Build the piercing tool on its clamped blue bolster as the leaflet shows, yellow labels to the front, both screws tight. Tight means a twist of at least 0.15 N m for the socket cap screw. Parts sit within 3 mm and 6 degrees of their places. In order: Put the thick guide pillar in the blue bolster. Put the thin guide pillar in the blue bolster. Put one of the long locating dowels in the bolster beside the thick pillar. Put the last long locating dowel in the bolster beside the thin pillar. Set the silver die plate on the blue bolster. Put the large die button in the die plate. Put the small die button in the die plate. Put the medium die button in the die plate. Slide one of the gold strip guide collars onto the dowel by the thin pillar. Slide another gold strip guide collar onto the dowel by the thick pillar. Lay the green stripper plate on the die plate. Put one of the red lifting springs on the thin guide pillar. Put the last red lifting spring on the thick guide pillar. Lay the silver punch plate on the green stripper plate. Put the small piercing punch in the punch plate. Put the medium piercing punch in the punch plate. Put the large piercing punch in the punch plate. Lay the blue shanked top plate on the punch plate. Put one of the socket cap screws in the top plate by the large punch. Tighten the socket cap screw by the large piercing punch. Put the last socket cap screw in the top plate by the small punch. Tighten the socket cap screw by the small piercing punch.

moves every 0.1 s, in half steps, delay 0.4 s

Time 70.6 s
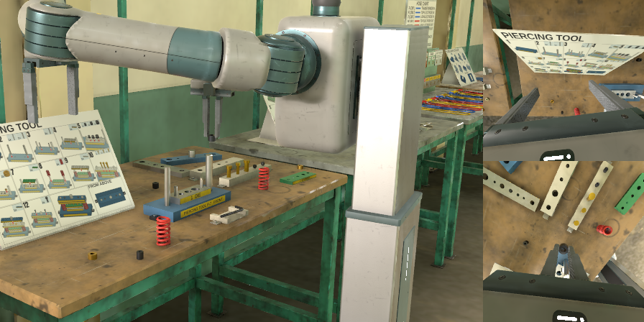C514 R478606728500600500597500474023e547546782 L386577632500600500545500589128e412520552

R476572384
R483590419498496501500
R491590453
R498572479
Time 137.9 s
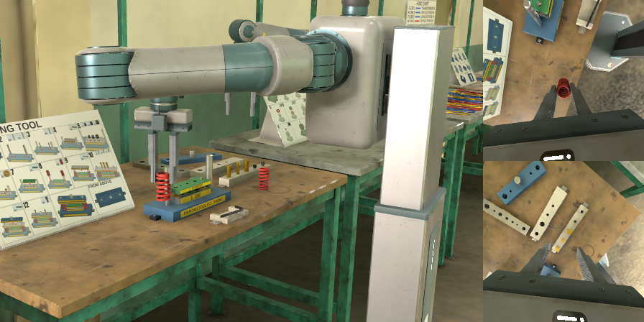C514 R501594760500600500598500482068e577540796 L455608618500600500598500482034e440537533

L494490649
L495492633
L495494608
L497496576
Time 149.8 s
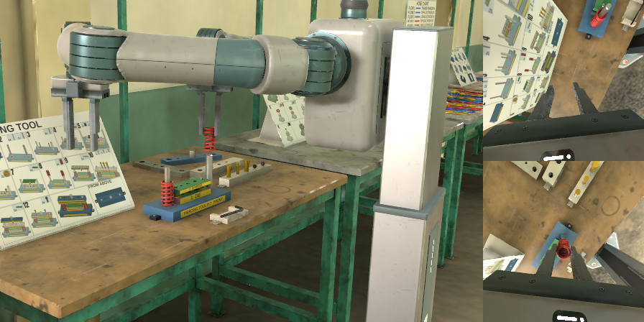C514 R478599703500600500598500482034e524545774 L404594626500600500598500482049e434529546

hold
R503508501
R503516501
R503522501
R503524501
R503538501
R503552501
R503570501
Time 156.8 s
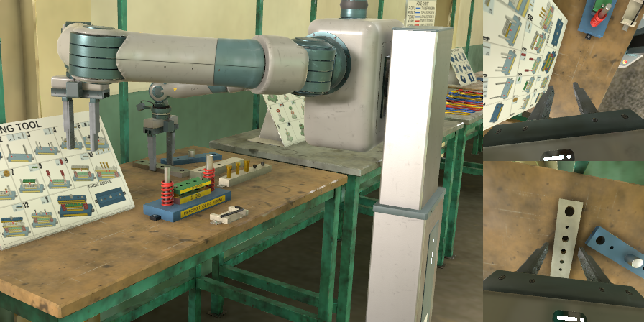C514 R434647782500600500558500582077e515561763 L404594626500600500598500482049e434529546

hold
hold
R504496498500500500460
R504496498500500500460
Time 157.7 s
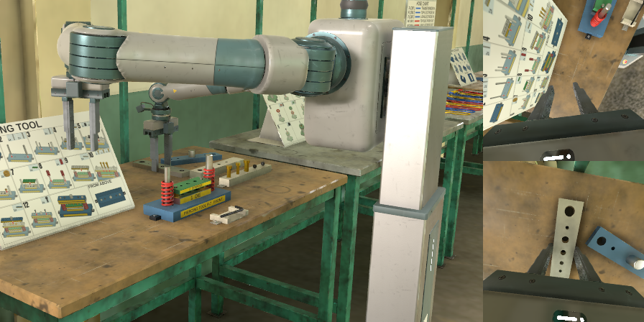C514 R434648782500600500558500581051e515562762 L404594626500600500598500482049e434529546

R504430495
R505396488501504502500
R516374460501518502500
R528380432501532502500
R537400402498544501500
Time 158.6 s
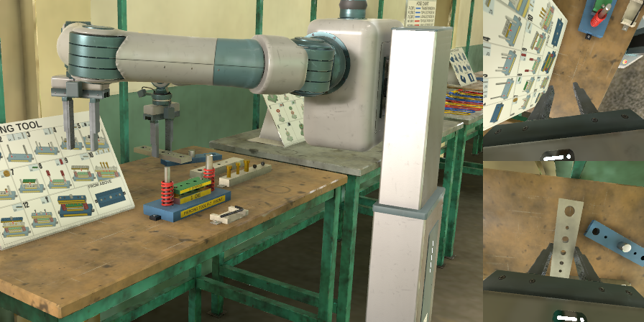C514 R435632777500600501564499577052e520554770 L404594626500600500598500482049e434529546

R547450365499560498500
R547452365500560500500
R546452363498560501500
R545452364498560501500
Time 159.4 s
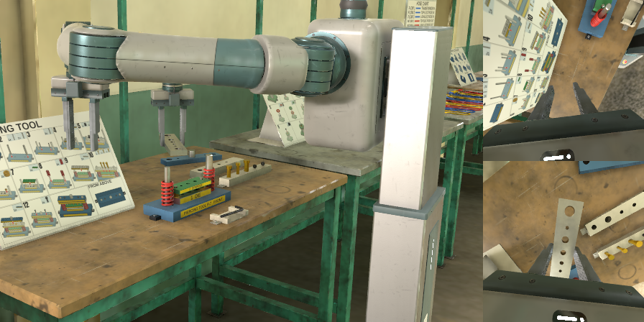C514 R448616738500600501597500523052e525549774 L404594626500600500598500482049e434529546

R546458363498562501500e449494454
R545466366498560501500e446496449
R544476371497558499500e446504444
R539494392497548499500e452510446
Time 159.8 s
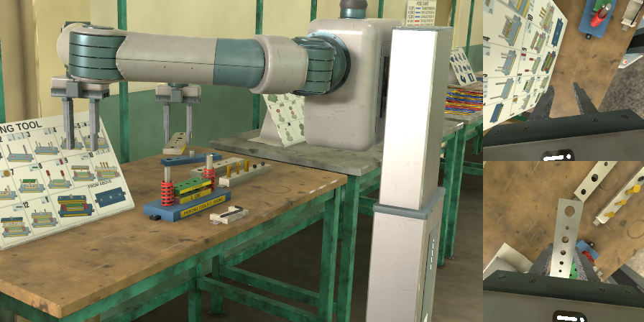C514 R455610717500600500599500489052e521548771 L404594626500600500598500482049e434529546

R529510417497536499500e464516456
R519516450500522500500e479520473
R511514474e490516485
Re496510493
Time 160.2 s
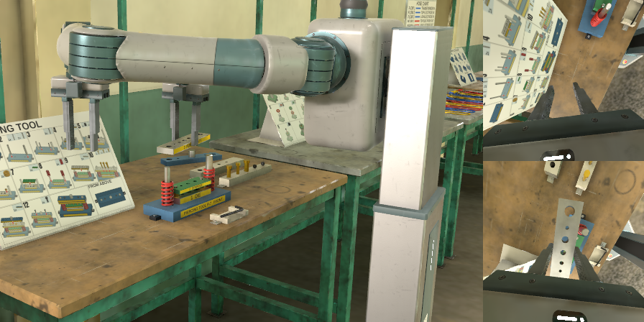C514 R461605696500600500590501456052e512547763 L404595626500600500598500482049e434529546

hold
hold
hold
hold
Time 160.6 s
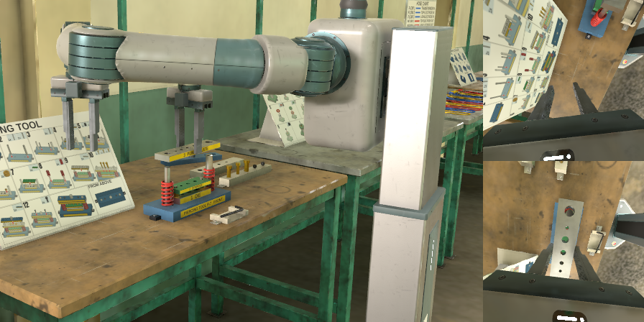C514 R465608685500600500582500442052e508550758 L404594626500600500598500482049e434529546

hold
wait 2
R504500500
R505512502
R505518502
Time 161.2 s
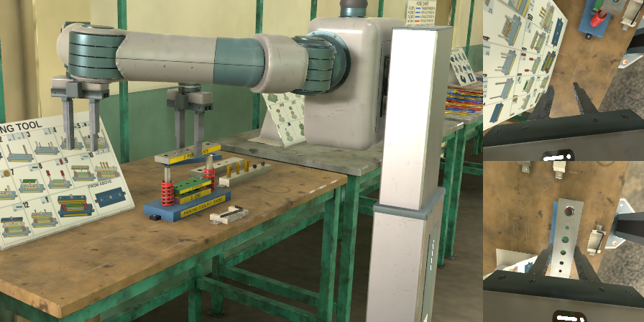C514 R465609685500600500581500442052e508551757 L404595626500600500598500482049e434529546

R504518503
R503524501
R503532501
R504540500498500501500
R503540501
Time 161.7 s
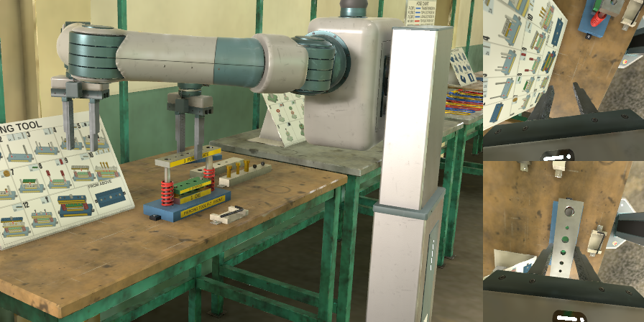C514 R465612685500600500581500442052e508553757 L404595626500600500598500482049e434529546

R504530500
R504520500
hold
hold
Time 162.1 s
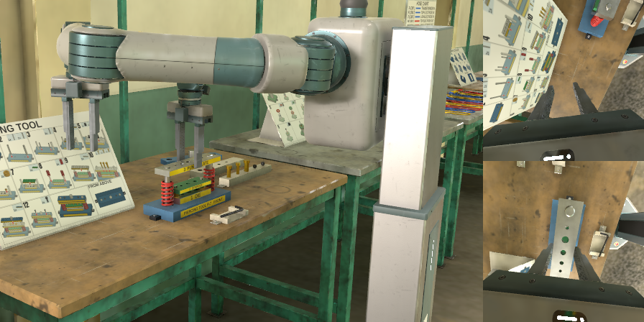C514 R465619685500600500581500442052e509557757 L404595626500600500598500482049e434529546

hold
R503500501500500500516
hold
hold
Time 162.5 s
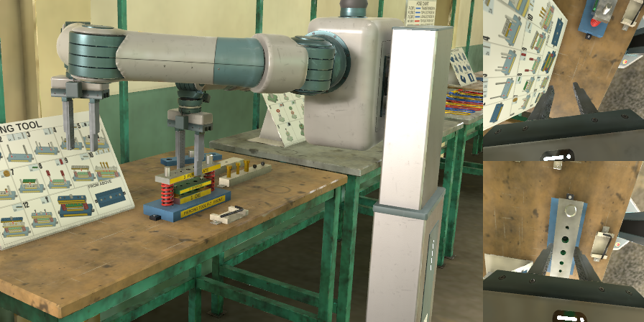C514 R465624685500600500581500442052e510560757 L404595626500600500598500482049e434529546

hold
R503500501
R503486501
R505466502
R508434507
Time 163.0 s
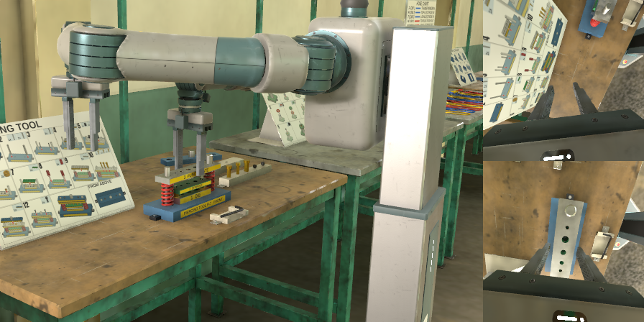C514 R465623685500600500581500442068e510560757 L405594626500600500598500482049e434529546

R514412522e501440520
R529410557500496500500e530440550
R547426591500494500500
R563452621500492500500
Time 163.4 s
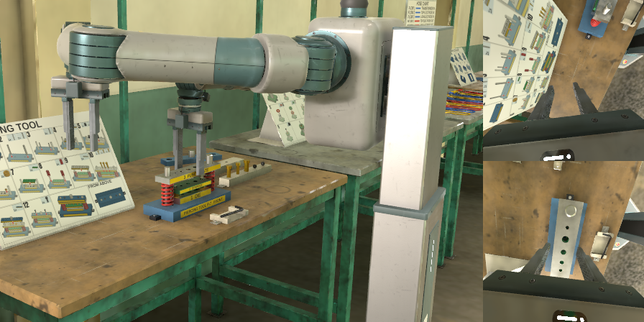C514 R465622685500600500581500442068e510559757 L404595626500600500598500482049e434529546

R572478638500490500500
R575498644500490500500
R575510646501490497500
R575516646501490497500
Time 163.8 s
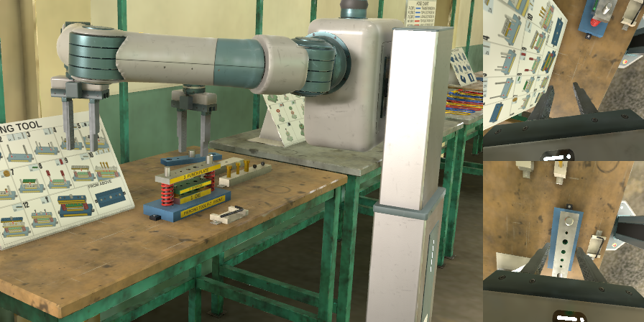C514 R468609692499600500582500443068e514550764 L404595626500600500598500482049e434529546

R575520646502490499500
R575526644502488499500
R574534642500490500500e643502550
R569550633500490500500e638504541
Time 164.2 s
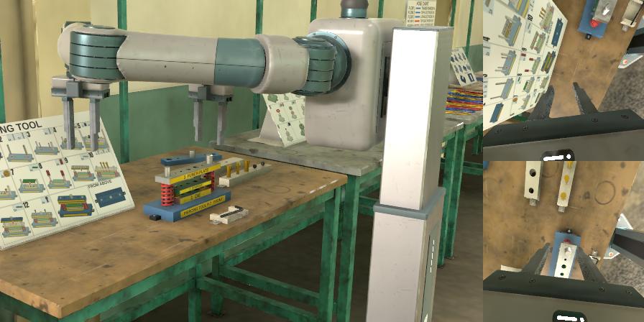C514 R479607714499600499585500447068e533549780 L405594626500600500598500482049e434529546

R561564622500492500500
R548570592502494499500
R533568559502496499500
R517552532
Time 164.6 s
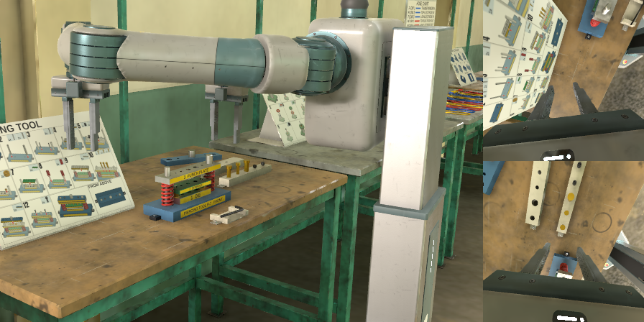C514 R491612737500600500588500453068e557550791 L405594626500600500598500482049e434529546

R509536513
R505518504
hold
hold
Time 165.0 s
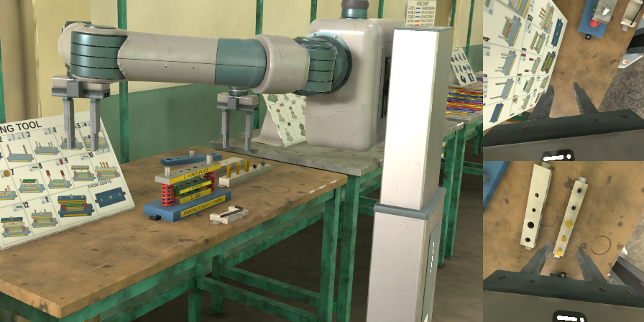C514 R499622753500600499590500456068e574552794 L405594626500600500598500482049e434529546

hold
hold
hold
hold
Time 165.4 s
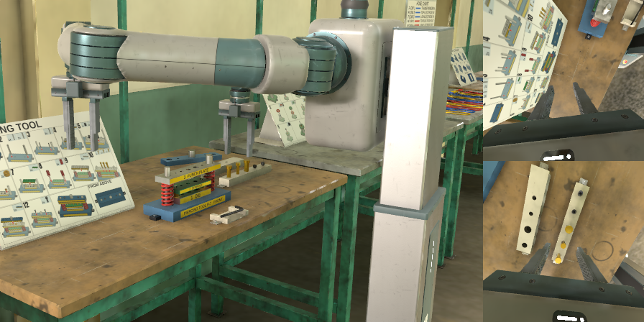C514 R500627755500600500590500457068e575553794 L405594626500600500598500482049e434529546

R499498498
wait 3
R502510499500500500472
R501522497
R501534497
R501538497
R502534499
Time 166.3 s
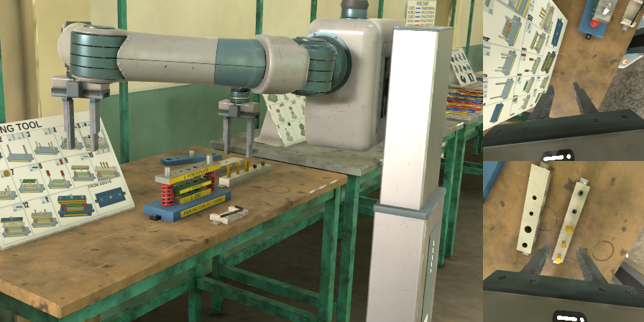C514 R500627755500600500590500456068e575553794 L405594626500600500598500482049e434529546

R500524500
hold
hold
hold
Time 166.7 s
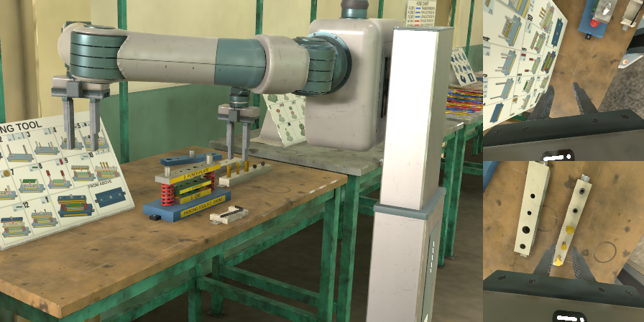C514 R500631755500600500590500456040e575556794 L405594626500600500598500482049e434529546

hold
R502498499500500500460
hold
hold
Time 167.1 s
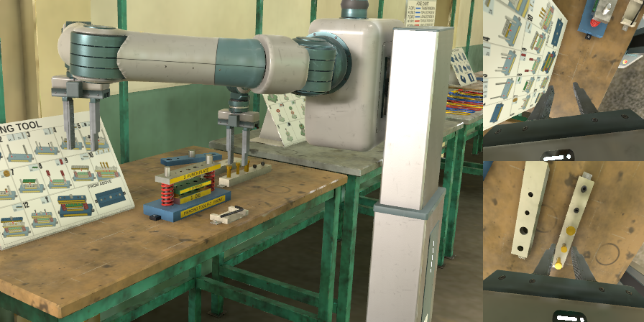C514 R499635755500600500590500456040e575557793 L405594626500600500598500482049e434529546

hold
R502496499
R502482499
R502466499
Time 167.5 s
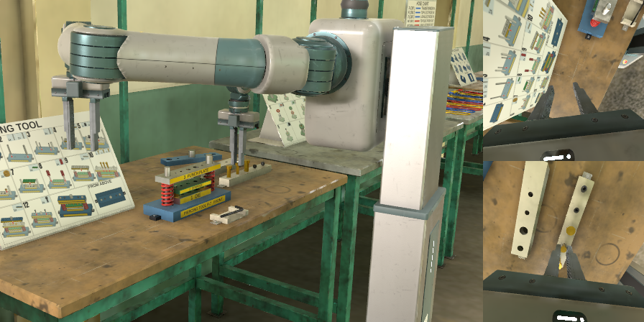C514 R499635755500600500590500456015e575557793 L405594626500600500598500482049e434529546

R502442499
R501422497
R496394493500498500500
R486376482e470448502
R463374459500494500500e434448494
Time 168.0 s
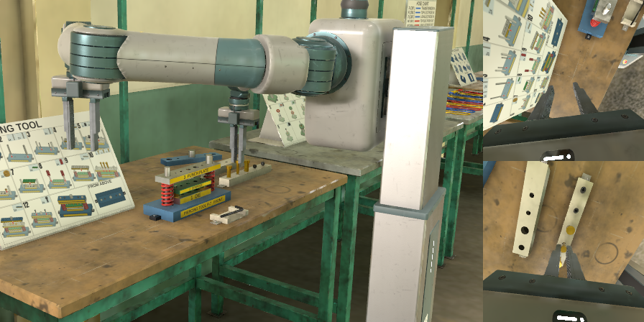C514 R499632755500600500590500456014e575556794 L405594626500600500598500482049e434529546

R439386430500492500500e396454482
R418412403500490500500e364466467
R408436383500488500500
R407460368500486500500
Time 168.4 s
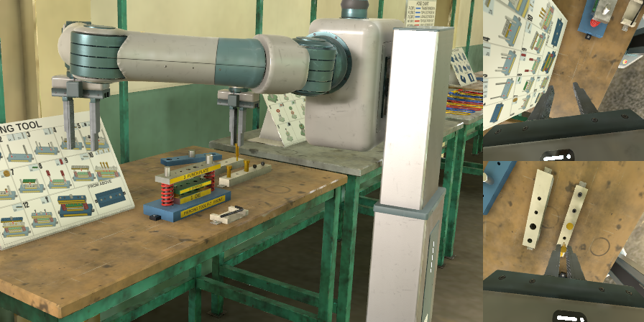C514 R498616754500600500590500457014e574550794 L405594626500600500598500482049e434529546

R409476360500486500500
R417488354500484500500
R422496349499484503500
R431500344499484503500
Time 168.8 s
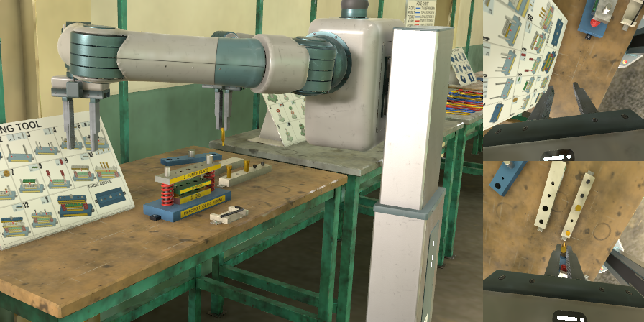C514 R485602739500600500593500462014e556544791 L404595626500600500598500482049e434529546

R439502343499486503500
R449502342498486501500e381500393
R457502344498486501500
R470502364498488501500
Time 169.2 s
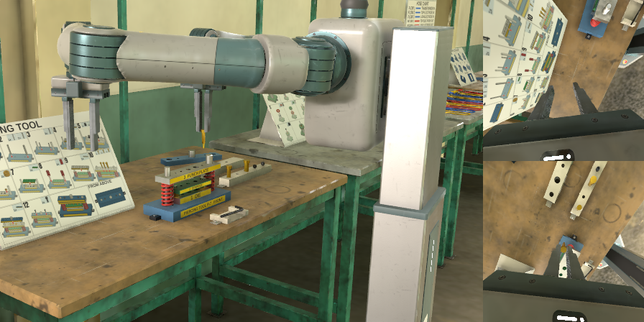C514 R471600716501600500595499470014e531544779 L404594626500600500598500482049e434529546

R480502391498490501500
R489500427
R495500455
R500498478
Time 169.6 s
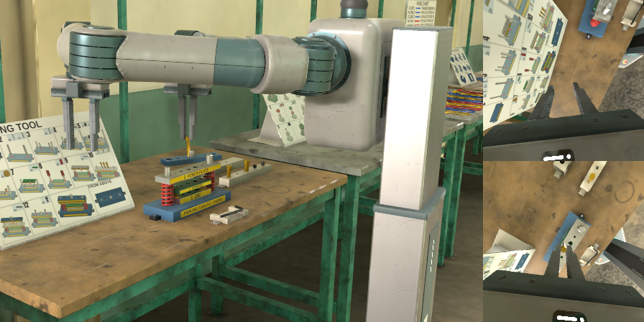C514 R462601691501600500598499478014e512544763 L404594626500600500598500482049e434529546

R502498490
R503498496
hold
hold
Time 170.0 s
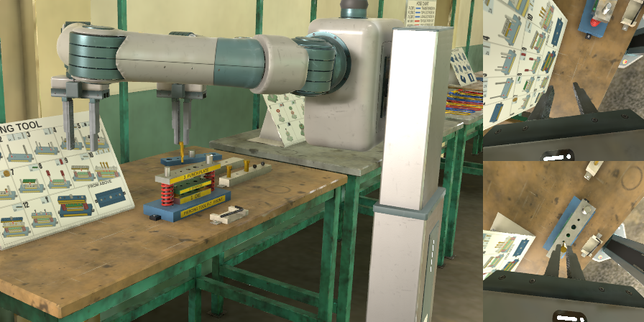C514 R460601679500600499598499481014e503544752 L404594626500600500598500482049e434529546

hold
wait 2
R505498502
hold
hold
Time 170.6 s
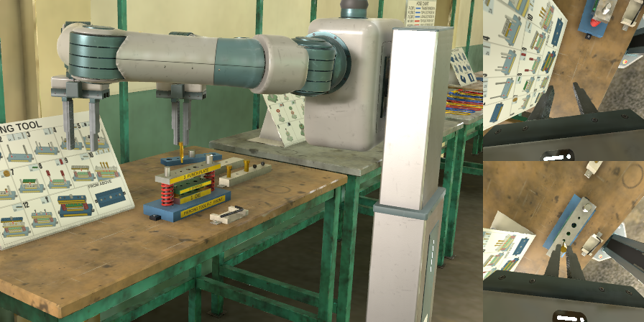C514 R460601678500600499598499481014e502544751 L404594626500600500598500482049e434529546

R504498503
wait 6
R503508501500500504500
R504520500501500506500
R504530500
R504534500502500504500
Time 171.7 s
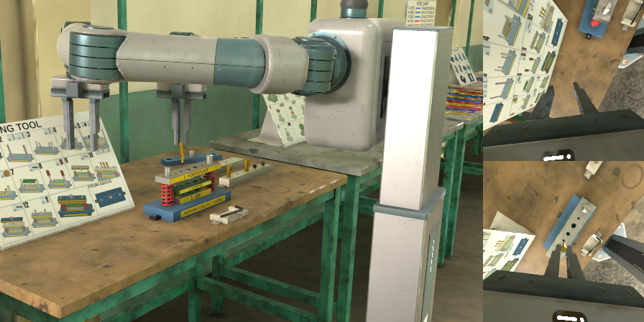C514 R460601678500600499598499481014e502544751 L404594626500600500598500482049e434529546

R503532501
R503530501
R503536501501500502500
R503544501500500504500
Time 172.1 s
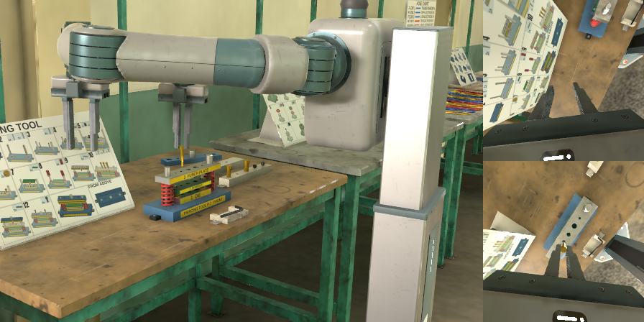C514 R460605678498600500598502481014e503546752 L404594626500600500598500482049e434529546

R504548500501500506500
R503544501501500506500
R503536501
R503530501
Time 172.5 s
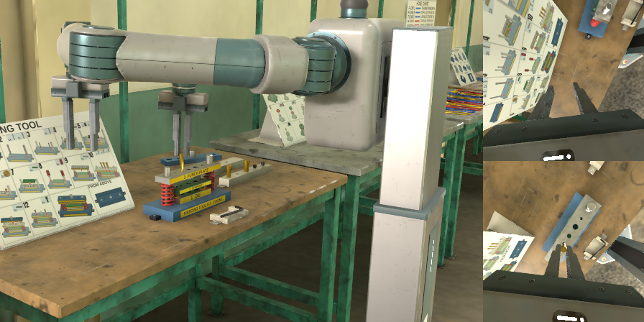C514 R460610678497600500598503481014e503549752 L404594626500600500598500482049e434529546

R501522502500500500500
R501516502499500498500
hold
hold
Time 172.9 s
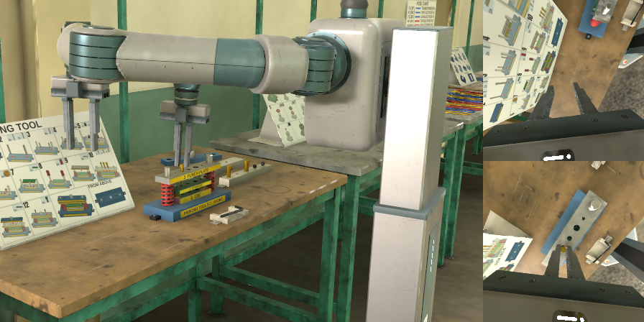C514 R460617678495600501598505481014e504553752 L404594626500600500598500482049e434529546

R503500501
hold
hold
R503500501500500500529
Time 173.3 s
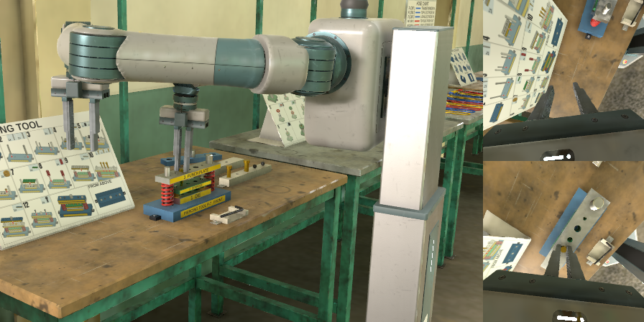C514 R460620678496600500598504481014e505555752 L404594626500600500598500482049e434529546

hold
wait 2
R504490500
R504474500
R508450512
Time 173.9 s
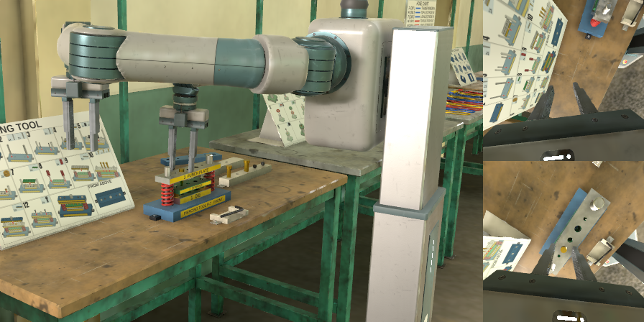C514 R460620678496600500598504481043e505556752 L404595626500600500598500482049e434529546

R517426534
R533422568501500497500
R552436604
R565464631
R574488647
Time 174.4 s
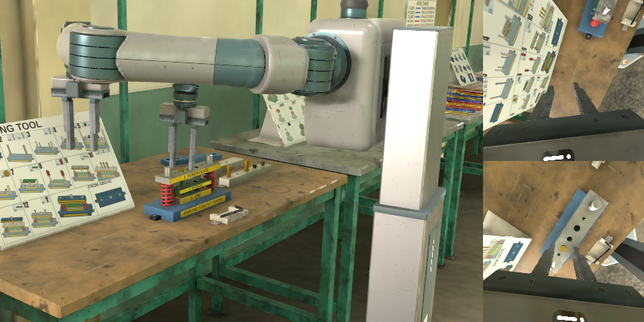C514 R460617678496600500598504481043e504554752 L404594626500600500598500482049e434529546

R576506652498500496500
R577516654500500496500
R577524654
R576528652501500497500
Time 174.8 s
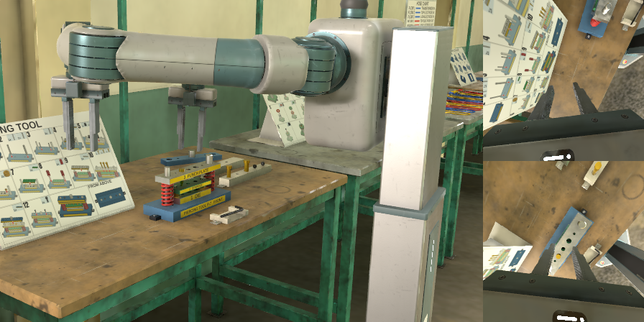C514 R467607692496600501598504481043e513547764 L404594626500600500598500482049e434529546

R575542646501500497500e643510568
R572558638500500496500e637514555
R561570617e615518539
R544576585
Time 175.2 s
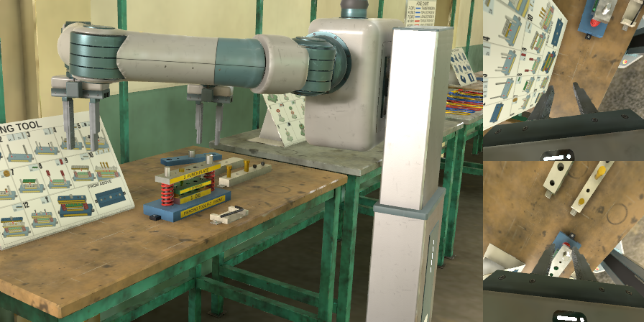C514 R478609716498600500598502481043e535548781 L404594626500600500598500482049e434529546

R527566551
R515548524
R506528511
hold
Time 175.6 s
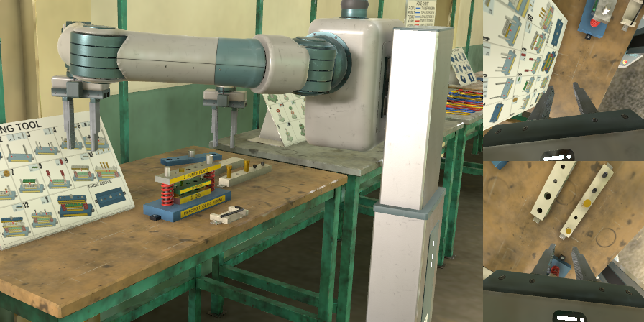C514 R489617738499600499598500481043e557550791 L405594626500600500598500482049e434529546

hold
R502500499
hold
hold
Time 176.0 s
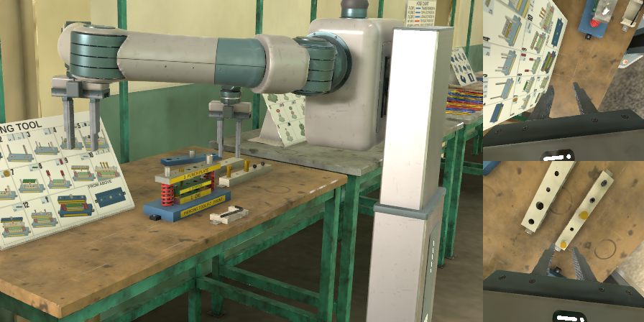C514 R493626745500600500598500481043e564554792 L405594626500600500598500482049e434529546

hold
hold
R501498497
R500498496
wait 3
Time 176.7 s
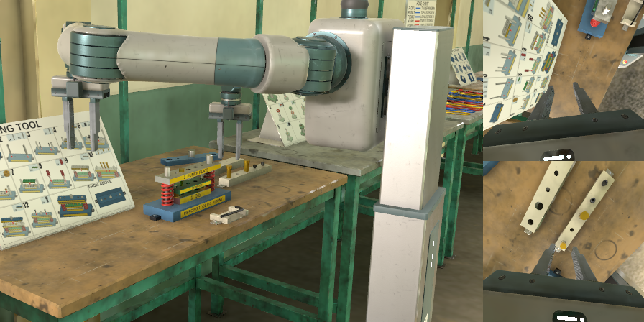C514 R493627745500600500598500481043e564554792 L405594626500600500598500482049e434529546

hold
R502510499
R502522499
R502534499
R502536499
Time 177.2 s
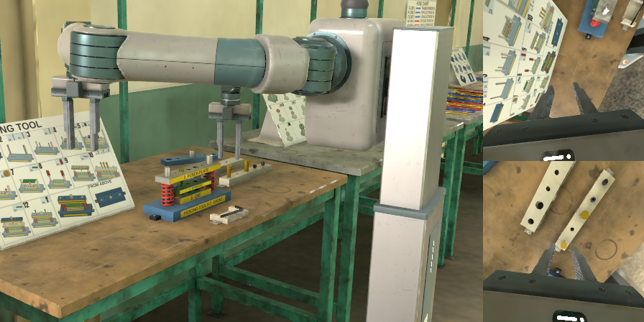C514 R492627745500600500598500481043e563554792 L405594626500600500598500482049e434529546

R502532499
R502522499
R502512499
hold
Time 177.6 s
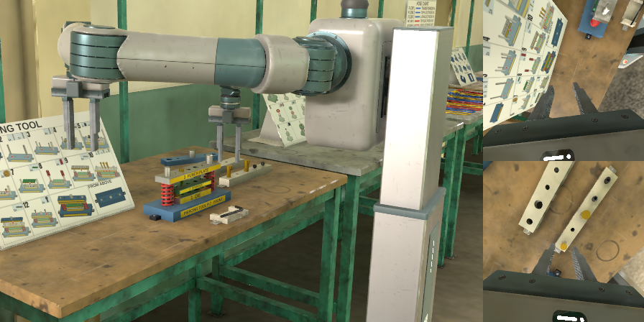C514 R492631745500600500598500481043e563555791 L405594626500600500598500482049e434529546

hold
hold
hold
R502498499500500500460
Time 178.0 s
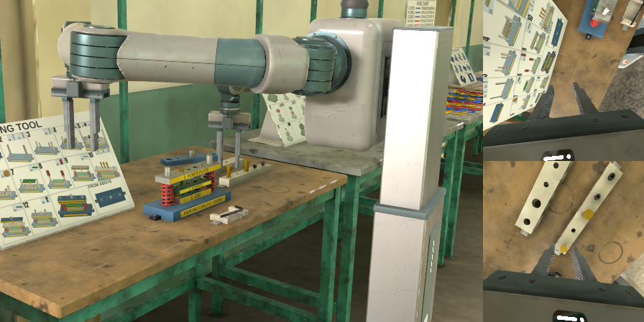C514 R492634745500600500598500481043e563558791 L405594626500600500598500482049e434529546

R502498499500500500460
R502498499500500500466
hold
R502490499
R502476499
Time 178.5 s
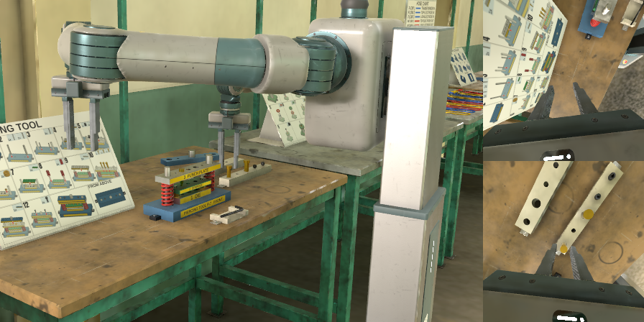C514 R492635745500600500598500481020e563558791 L405594626500600500598500482049e434529546

R502456499
R503438501
R501414497
R495390496
R483376480e466440500
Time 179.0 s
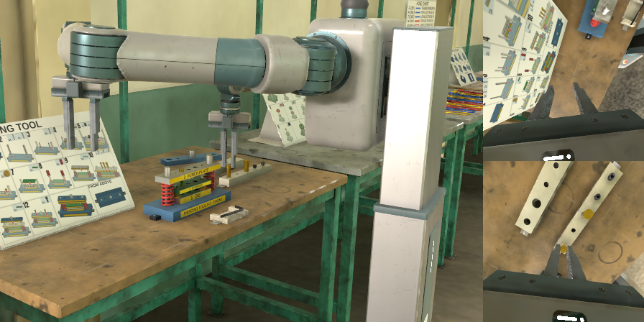C514 R492634745500600500598500481017e563557791 L405594626500600500598500482049e434529546

R460374458
R436390429
R418416403
R412444383
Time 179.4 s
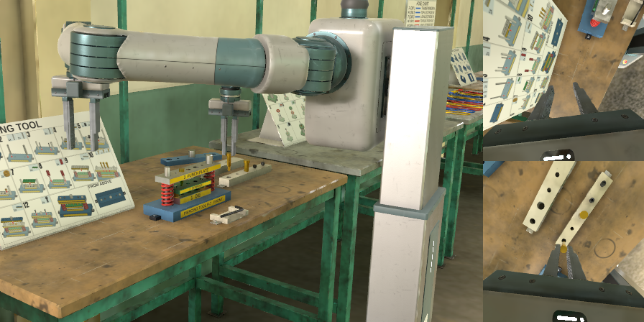C514 R492622744500600500598500481017e563552792 L405594626500600500598500482049e434529546

R416468368
R425484359501500502500
R436496351e367498409
R448500347501500502500e376500404
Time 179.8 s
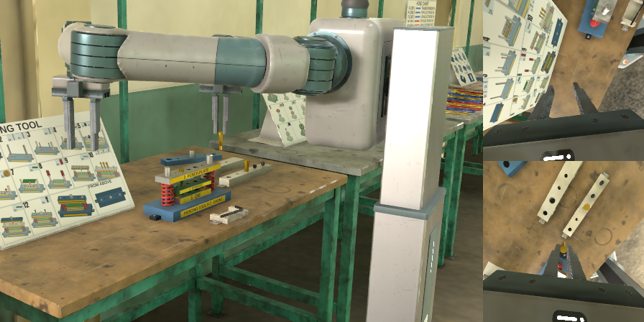C514 R483604736500600500598500481017e549544789 L405594626500600500598500482049e434529546

R460502345e385500400
R474502358
R487502383
R494502415
